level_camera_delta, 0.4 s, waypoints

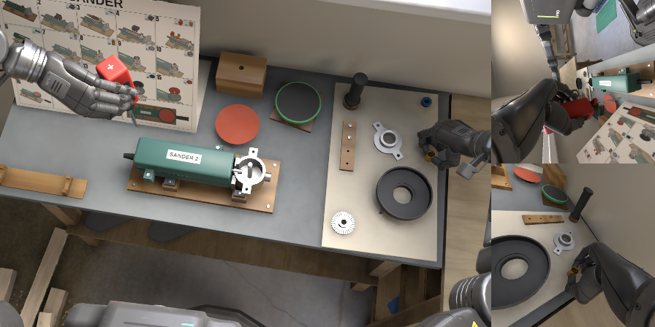R 408 1121 451, -14 99 -9, -53 0 85, 4, tips 18 33 106, 18 59 108, 7 45 63, -10 42 56, -22 42 51. L -227 860 468, 57 69 45, -60 -2 80, 35, tips 17 -21 124, 21 -72 125, 4 -71 125, -12 -70 121, -27 -88 110. Base. Camera 1143, 0 93 36, 100 0 0

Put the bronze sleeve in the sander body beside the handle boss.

R436465491500500500496t500504498i501494497m500500500r499501499l500499500 L499499500500500500485t502458483i499523493m500514495r501506498l500500500 B499500500
